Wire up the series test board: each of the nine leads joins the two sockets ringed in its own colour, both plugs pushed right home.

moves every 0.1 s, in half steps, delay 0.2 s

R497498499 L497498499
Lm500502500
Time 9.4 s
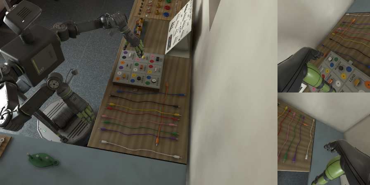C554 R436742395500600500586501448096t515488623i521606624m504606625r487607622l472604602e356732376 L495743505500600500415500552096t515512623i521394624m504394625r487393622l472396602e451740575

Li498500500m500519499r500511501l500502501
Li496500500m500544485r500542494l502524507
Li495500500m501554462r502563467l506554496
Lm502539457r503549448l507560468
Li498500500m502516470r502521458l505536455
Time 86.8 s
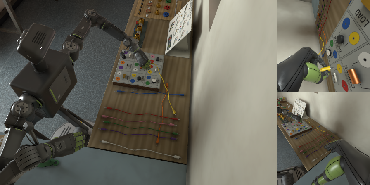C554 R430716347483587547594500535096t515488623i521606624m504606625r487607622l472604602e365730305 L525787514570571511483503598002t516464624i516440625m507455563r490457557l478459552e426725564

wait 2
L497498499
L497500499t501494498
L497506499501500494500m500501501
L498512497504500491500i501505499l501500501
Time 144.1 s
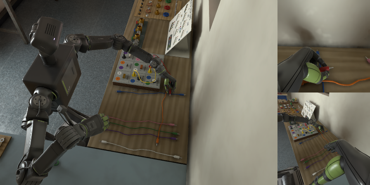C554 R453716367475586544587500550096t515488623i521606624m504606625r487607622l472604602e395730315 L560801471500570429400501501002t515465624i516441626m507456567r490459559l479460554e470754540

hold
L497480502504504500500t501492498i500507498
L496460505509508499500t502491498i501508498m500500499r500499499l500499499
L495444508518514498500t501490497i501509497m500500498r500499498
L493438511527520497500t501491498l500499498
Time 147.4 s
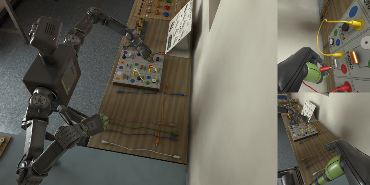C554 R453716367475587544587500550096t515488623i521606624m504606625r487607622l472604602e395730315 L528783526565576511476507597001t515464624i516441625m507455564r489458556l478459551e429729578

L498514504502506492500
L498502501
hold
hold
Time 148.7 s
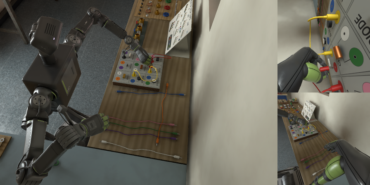C554 R453716367475587544587500550096t515488623i521606624m504606625r487607622l472604602e395730315 L529791528577564508484507598002t515464624i516440626m507456564r490458557l478459552e428731578

L497504499
L500504500
L502502499
L500502500
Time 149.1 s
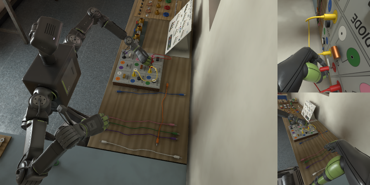C554 R453716367475587544587500550096t515488623i521606624m504606625r487607622l472604602e395730315 L529792528577563508484507598001t515464624i516440626m507456565r490458558l478459553e428731578

L498502501
L496502500
L496502500
hold
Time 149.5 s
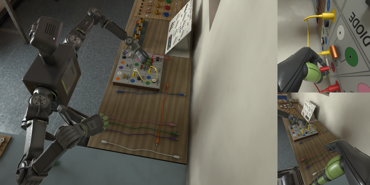C554 R453716367475587544587500550096t515488623i521606624m504606625r487607622l472604602e395730315 L529793528577563508484507598001t515464624i516440626m507456565r490458558l479460553e428732578

L499500498
L499502498
Lm500500501r500501501
hold
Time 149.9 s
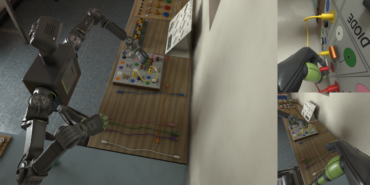C554 R453716367475587544587500550096t515488623i521606624m504606625r487607622l472604602e395730315 L529793527577563508484507598001t514464624i516440626m507456565r490458558l479460553e428732578

Lt502494498
hold
hold
Lt502493498
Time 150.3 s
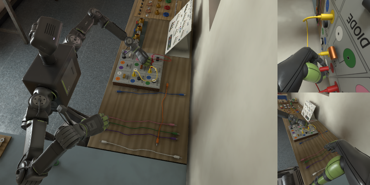C554 R453716367475587544587500550096t515488623i521606624m504606625r487607622l472604602e395730315 L529794527577563508484507598001t514464624i516440626m507456566r490459559l479460553e428732578

Lt502491498i501509498r500499499
Lt502489497i501510497m500500499r500499498l500499499
L500500500t502489497i502511497m500500498
L500502500t502488496i502513496r500499498l500499498
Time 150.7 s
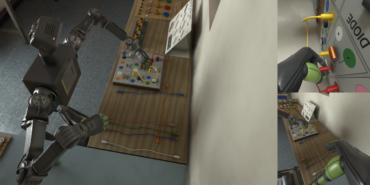C554 R453716367475587544587500550096t515488623i521606624m504606625r487607622l472604602e395730315 L529794527577563508484507598001t514464624i516440626m507456566r490458559l479460553e428732578

Lt502487496m500499498
Lt503487496
Lr500500499
hold
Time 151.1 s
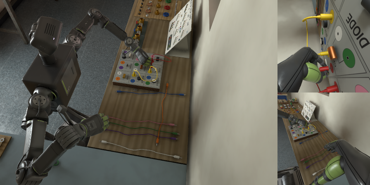C554 R452716367475587544587500550096t515488623i521606624m504606625r487607622l472604602e395730315 L529794527577563508484507598001t514464624i516440626m507455564r490457557l478458551e429732578

hold
L498502501506500501500
L497502499513500501500i502514495
L500502500513500501500
L501502502508498502500t503487496
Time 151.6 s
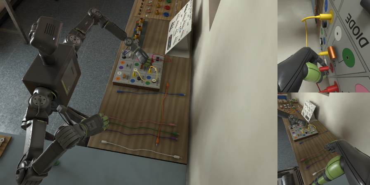C554 R452716367475587544587500550096t515488623i521606624m504606625r487607622l472604602e395730315 L528794527577563510484504599001t514463624i515440626m507455563r490457556l478458551e429732578

L500504504
hold
hold
hold
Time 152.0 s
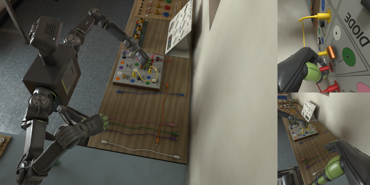C554 R453716367475586544587500550096t515488623i521606624m504606625r487607622l472604602e395730315 L529794528576563514483499599001t516464624i516440626m507455563r490457556l478458551e430731577

L501492502498500515500t501489497i502511497
L503484501494500532500t500496499i500504499
L504478500493500538500t500501500i500499500
L504474500493500538500t499503500i500498500
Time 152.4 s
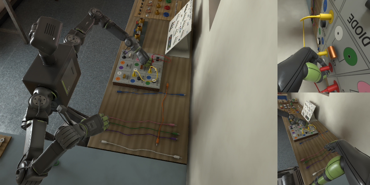C554 R453716367475587544587500550096t515488623i521606624m504606625r487607622l472604602e395730315 L529794528571570513484499599001t517463625i515440626m507455563r490457556l478458551e430731577

L504470500495498536500t499504500i499496500e533492489
L505470497495498536500e537492484
L505474497493500538500i500499500m500500501r500500501e542494481
L503482498494500535500i500501499m500499503r500502503l500501501
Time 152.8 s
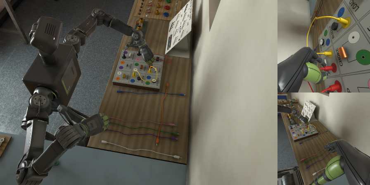C554 R453716368475587544587500550096t515488623i521606624m504606625r487607622l472604602e396730315 L529790528548587509483499599007t516467625i515436626m507455563r490457556l478458551e436731575

L502488499497500521500m500501506r500502506l501502505
Lt499501500m500504506r500500504l500501504
Lm499502506r500500503l500501502
Lm499500505r500500502l501502503
